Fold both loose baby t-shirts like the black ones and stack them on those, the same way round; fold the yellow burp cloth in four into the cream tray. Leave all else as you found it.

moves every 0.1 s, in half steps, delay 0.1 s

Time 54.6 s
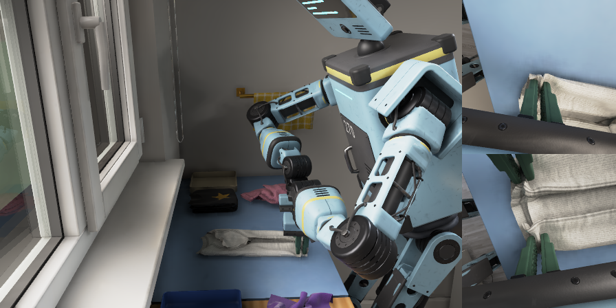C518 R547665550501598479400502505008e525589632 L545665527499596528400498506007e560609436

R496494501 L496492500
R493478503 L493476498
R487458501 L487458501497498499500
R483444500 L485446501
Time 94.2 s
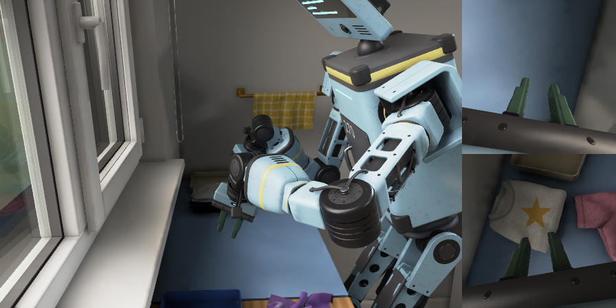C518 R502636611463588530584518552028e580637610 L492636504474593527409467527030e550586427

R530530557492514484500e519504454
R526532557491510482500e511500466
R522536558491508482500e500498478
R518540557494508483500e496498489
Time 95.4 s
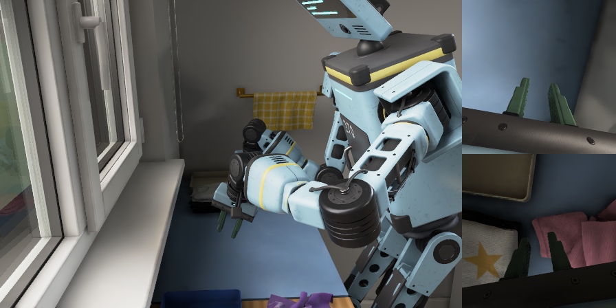C518 R510649632486596524592504539028e581637602 L492637504474593527409467527030e550586427

R504520509499494496504
R505532513498490494500
R507540512498488494500
R505546507498490494500
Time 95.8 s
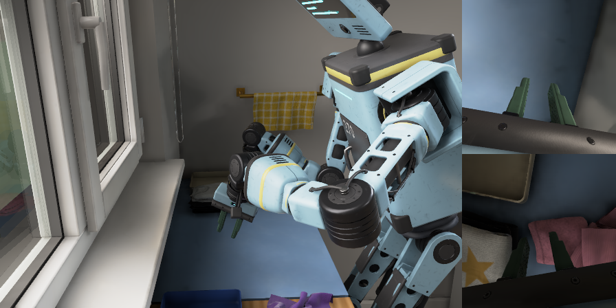C518 R511656634488597522589501545032e583638605 L492637504474593527409467527030e550586427

R501546504499494496500
R500536500499496498500
R500526500
R500516500
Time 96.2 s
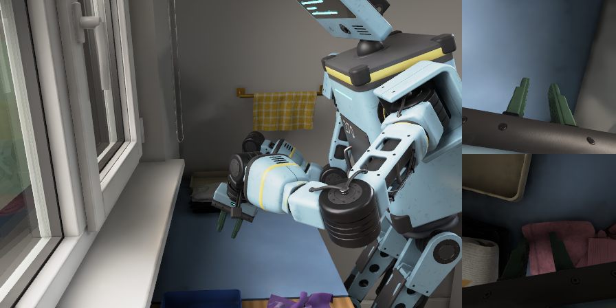C518 R511664635489597521588499548032e586638605 L492637504474593527409467527030e550586427

hold
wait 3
R500502500
R500504500
hold
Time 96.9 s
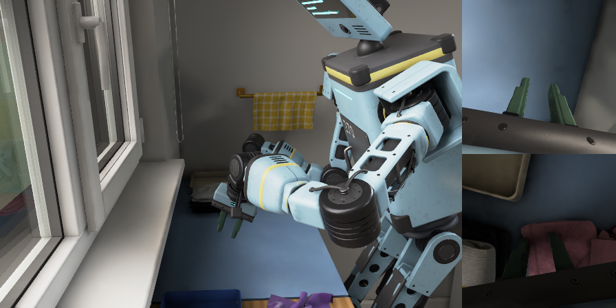C518 R511665635489597521588499548032e586638605 L492637504474593527409467527030e550586427

R500504500
hold
R500504500
R500506500
R500506500498500501495
hold
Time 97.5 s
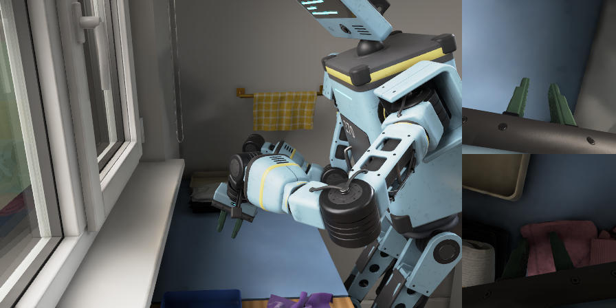C518 R511665635489597521588499548027e587638605 L492637504474593527409467527030e550586427

R503504501500500500495
hold
R503506503500500500496
hold
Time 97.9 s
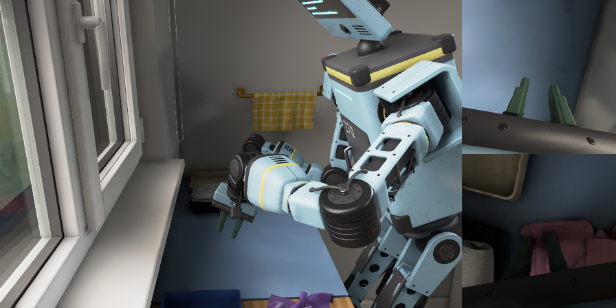C518 R511665635489597521588499548018e587638605 L492637504474593527409467527030e550586427

R503506503500500500495
R505506502
R505506502498500501497
hold
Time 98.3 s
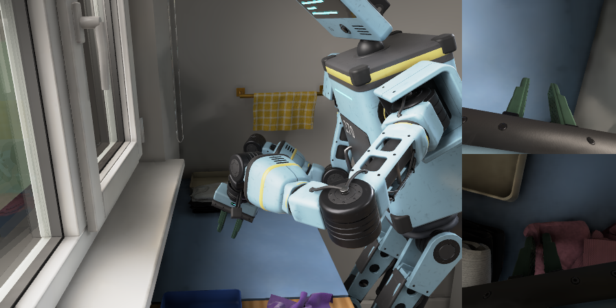C518 R512665635489597520588500548010e588638605 L492637504474593527409467527030e550586427

R503506503500500500497
R505506502
R505506502
R505506502
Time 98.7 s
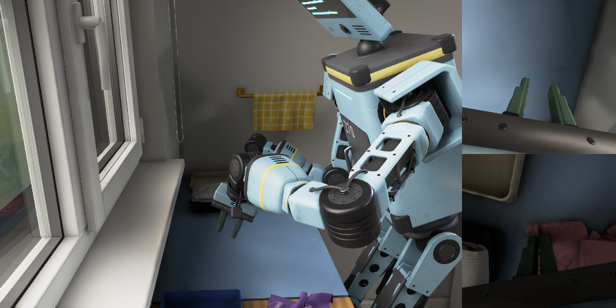C518 R513665636489597521588500548005e588638605 L492637504474593527409467527030e550586427

R506506504
hold
hold
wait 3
R498488490498496505500
